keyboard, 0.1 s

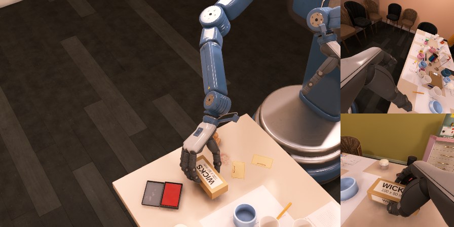R 68 1447 1016, 16 84 -52, -84 -15 -51, 71, tips 21 16 176, 30 109 178, 6 108 178, -18 106 173, -39 110 155. L 491 1139 1100, -39 72 -57, -90 -19 38, 136, tips 21 15 175, 30 -148 177, 6 -149 178, -18 -150 173, -40 -147 146. Camera 1508, -4 73 68, 100 5 0

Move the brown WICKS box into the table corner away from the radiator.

R> x15
